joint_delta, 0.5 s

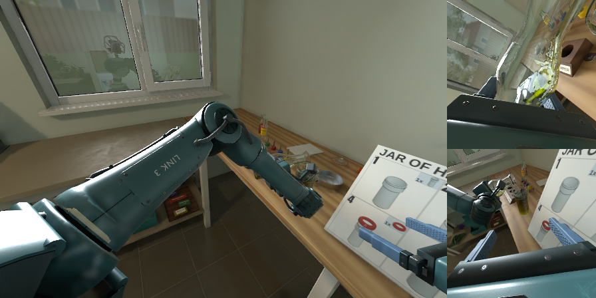R joints 16 41 -12 132 -126 60 3, 468 -142 182, 69 61 -40, 66 -75 0, 110. L joints 102 -1 -138 79 -135 100 61, 617 166 151, 69 72 -9, 13 -25 -96, 73. Torso joints 345. Base. Head 30 30. Camera 108 45 498, 75 43 -50, 50 -87 0

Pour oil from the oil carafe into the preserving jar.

R499500500501500500500500 L456531547498456466683490 B500500500
